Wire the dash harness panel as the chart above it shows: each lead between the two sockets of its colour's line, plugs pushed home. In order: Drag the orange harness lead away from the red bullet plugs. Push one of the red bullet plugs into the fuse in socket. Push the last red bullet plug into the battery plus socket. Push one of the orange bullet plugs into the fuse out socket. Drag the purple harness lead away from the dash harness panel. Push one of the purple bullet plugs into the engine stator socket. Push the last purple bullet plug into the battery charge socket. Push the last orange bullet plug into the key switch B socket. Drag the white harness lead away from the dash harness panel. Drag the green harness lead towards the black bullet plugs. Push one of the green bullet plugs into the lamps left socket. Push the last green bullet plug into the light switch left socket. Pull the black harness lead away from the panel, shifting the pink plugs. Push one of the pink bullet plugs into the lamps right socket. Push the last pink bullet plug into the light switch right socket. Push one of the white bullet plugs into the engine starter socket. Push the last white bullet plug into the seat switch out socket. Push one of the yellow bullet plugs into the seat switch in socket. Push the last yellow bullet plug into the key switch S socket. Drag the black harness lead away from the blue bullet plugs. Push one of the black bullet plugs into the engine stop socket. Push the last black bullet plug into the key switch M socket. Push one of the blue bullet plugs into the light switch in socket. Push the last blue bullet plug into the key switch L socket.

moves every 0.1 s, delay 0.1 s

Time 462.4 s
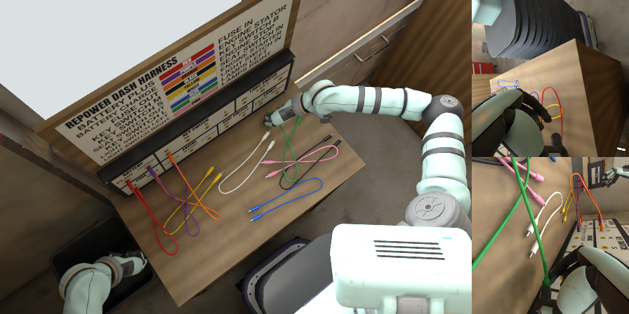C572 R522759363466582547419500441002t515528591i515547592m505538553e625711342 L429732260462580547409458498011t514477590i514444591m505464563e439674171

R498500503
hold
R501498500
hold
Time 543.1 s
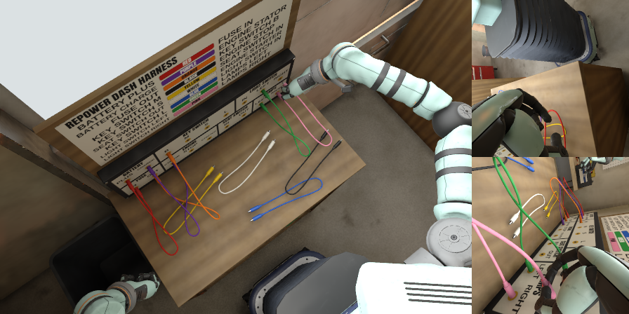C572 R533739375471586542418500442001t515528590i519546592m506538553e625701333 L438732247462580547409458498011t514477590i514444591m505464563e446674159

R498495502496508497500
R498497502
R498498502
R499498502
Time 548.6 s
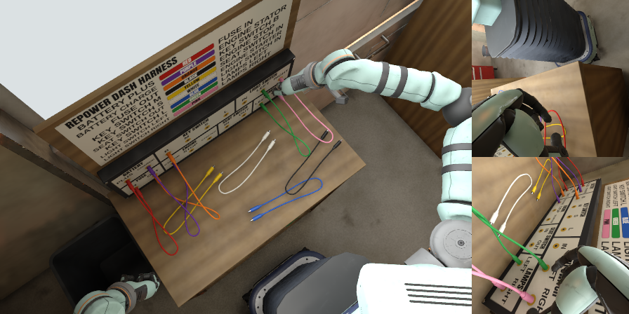C572 R531724370502584554405518476045t513501602i512580603m506537561e622685334 L438732247462580547409458498011t514477590i514444591m505464563e446674159

R486495485503521496500t499500501
R485497483502522499500t499500500
R484498483502523502500
R483500483502522505500
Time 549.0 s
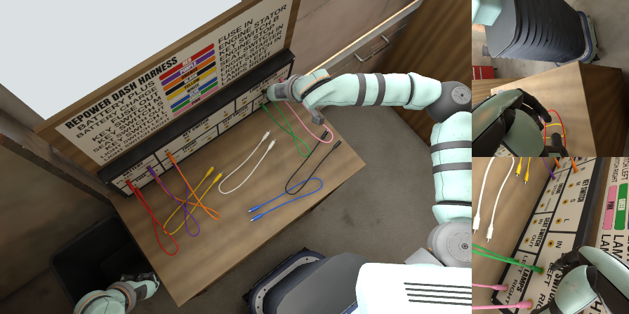C572 R526722364525581553404525508049t513498605i512582605m506536562e610680335 L438732247462580547409458498011t514477590i514444591m505464563e446674159

R484507483503520509500
R486515484505519512500
R488526485507517513500e481512499
R490536487509514513500e482521499
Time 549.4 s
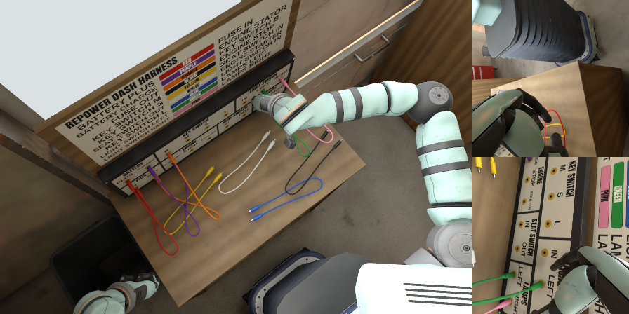C572 R518726356532582548409512539049t513497604i512582605m506536562e599681335 L438732247462580547409458498011t514477590i514444591m505464563e446674159

R492543490510511512500
R495547492509509511500
R497542495506506508500
R499534496504503505500
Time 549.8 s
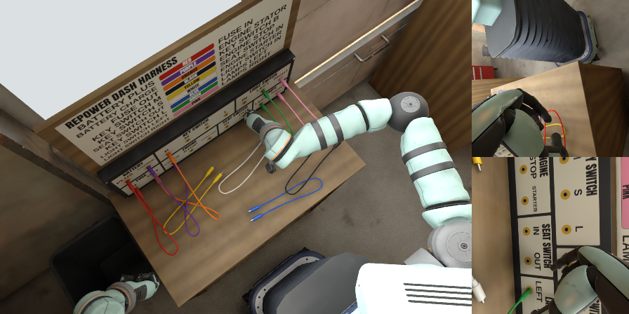C572 R514742352527580553416492554049t513497604i512582605m506536562e592693334 L438732247462580547409458498011t514477590i514444591m505464563e446674159

R501524498
R502514499501501501500
R502505499
hold
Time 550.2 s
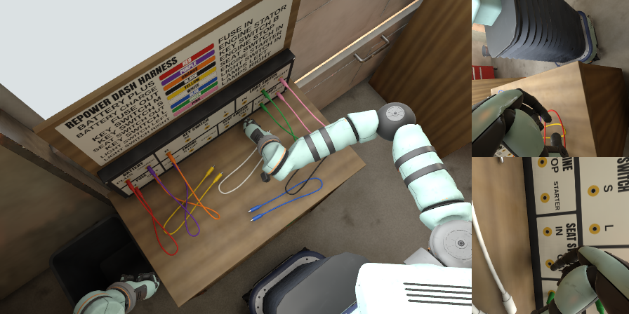C572 R513756351525579556420484558049t513497604i512582605m506536562e590702333 L438732247462580547409458498011t514477590i514444591m505464563e446674159

R501499500
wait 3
R502498500
hold
hold
R500503498500499500500e496499499
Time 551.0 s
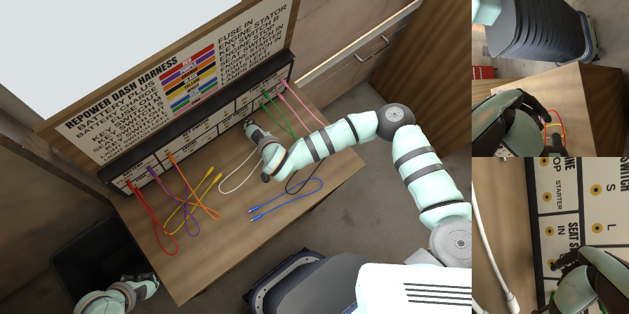C572 R513757351525579556420484558049t513497604i512582605m506536562e590702333 L438732247462580547409458498011t514477590i514444591m505464563e446674159

R499508497
R499511498
R500513498
R501510498
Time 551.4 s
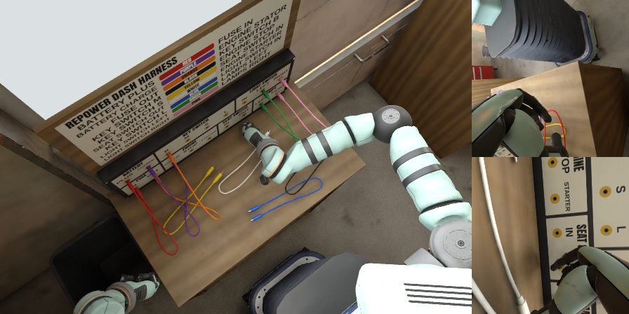C572 R512761351525579556420484557049t513497604i512582605m506536562e589703332 L438732247462580547409458498011t514477590i514444591m505464563e446674159

R503507498
R506503496
R509499495
R511499494
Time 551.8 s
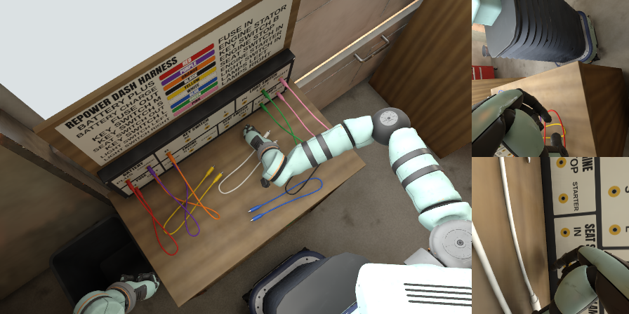C572 R514764349525579556420484557049t511498604i512582605m506536562e589705332 L438732247462580547409458498011t514477590i514444591m505464563e446674159

R511499494
R509499496
R506499498t502499500
hold
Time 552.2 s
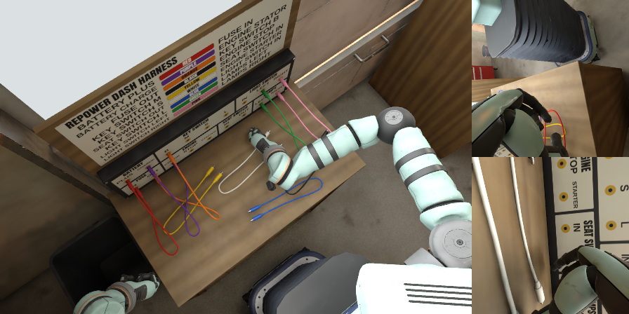C572 R517764347525579556420484557049t512498604i512582605m506536562e592706332 L438732247462580547409458498011t514477590i514444591m505464563e446674159

Rt502498500
hold
hold
Rt502498500
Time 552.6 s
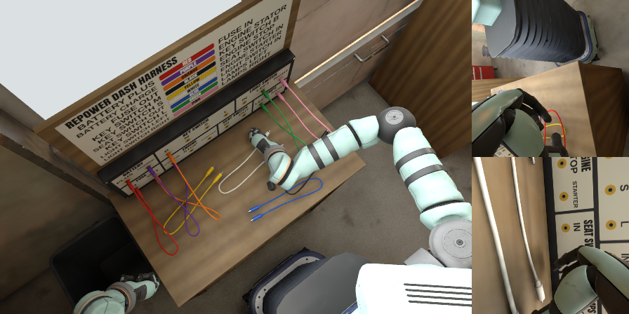C572 R518764347525579556420484557049t512497604i512582605m506536562e592706332 L438732247462580547409458498011t514477590i514444591m505464563e446674159

Rt503498500
hold
hold
hold
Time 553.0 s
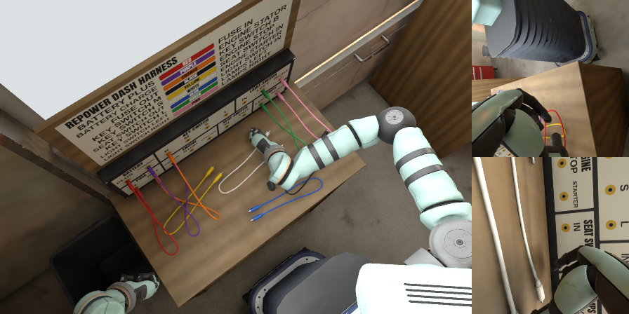C572 R518764347525579556420484557050t512497605i512582605m506536562e592706332 L438732247462580547409458498011t514477590i514444591m505464563e446674159

R502497500500500500500t501502498i500495495
R502495500499500499500t501507494i500489488
R501495501499500499500t500512487i501489487
R501497501499500498500t500511488i501491491
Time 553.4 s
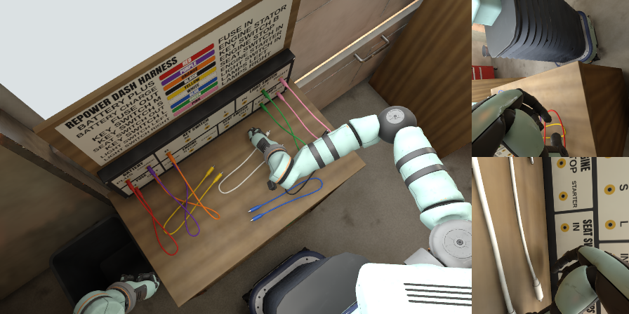C572 R518763347526579555419486557040t513502602i513572598m506536562e593705332 L438732247462580547409458498011t514477590i514444591m505464563e446674159

R502498501498500497500t500510491i501490496
R502498501498500498500t500509496i501490499
R501498501498500498500t501509499i501492500
R501499501498500497500t501510499i500495500
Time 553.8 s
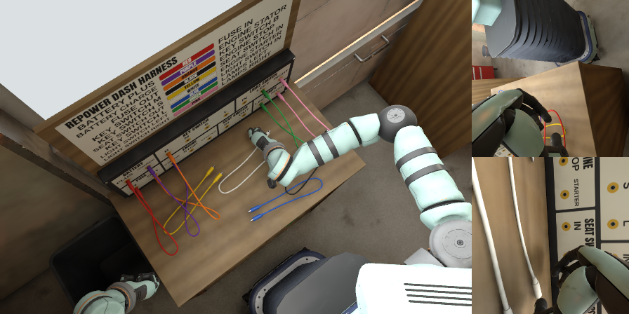C572 R518763348529579554419490558022t513514591i514561591m506536562e592704333 L438732247462580547409458498011t514477590i514444591m505464563e446674159

R502499501498500498500t500503500i500499500
R502498501498500498500t499499499i500498499m500500499e497495501
R502498501498500497500i500498500m499500500
R502499501498500497500t500502500
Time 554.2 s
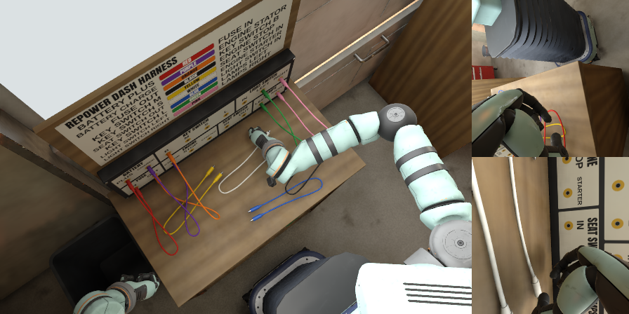C572 R518763349532580551419495558015t513519590i514557591m506536562e591703333 L438732247462580547409458498011t514477590i514444591m505464563e446674159

R501498501498500498500m500500501
R501498501498500498500t501504500
R502500500t500500499i500498499
R502502500t501503499i501495498m500500498
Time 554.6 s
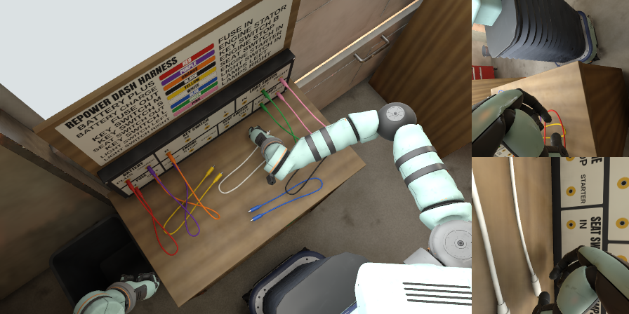C572 R518763349535580549418500558012t514522590i514556592m505536562e591702333 L438732247462580547409458498011t514477590i514444591m505464563e446674159

R501505500t500499500i500499500m500501500
R501507500t500502500i500498500m500500499
R502507500t500500501i499503501m500500501
R502507499
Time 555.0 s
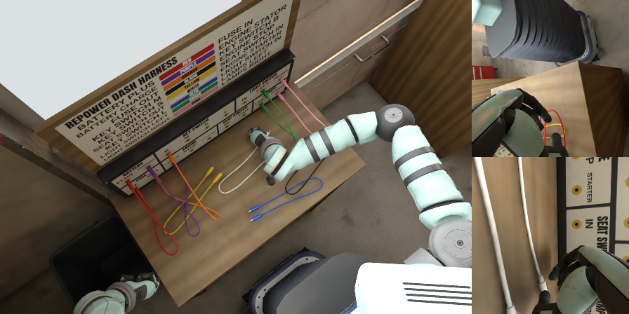C572 R519766349535580549419500558010t514523590i515554591m505537562e590703333 L438732247462580547409458498011t514477590i514444591m505464563e446674159

R501505499
R501503500
hold
hold
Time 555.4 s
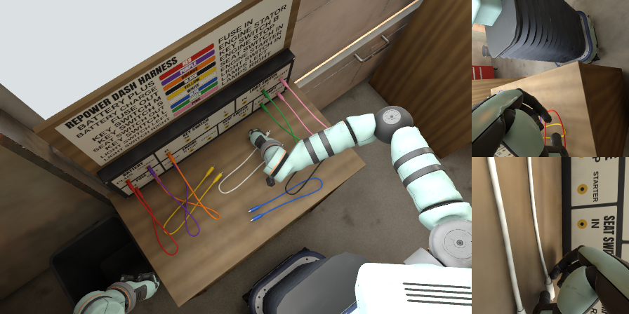C572 R519768349535580549419500558011t514523590i514556591m505536562e590705332 L438732247462580547409458498011t514477590i514444591m505464563e446674159

Rt501500500
hold
Rt501503500i500498500
R501500499501500501500t501505500i501496500
hold
R502501500501500502500i501496500
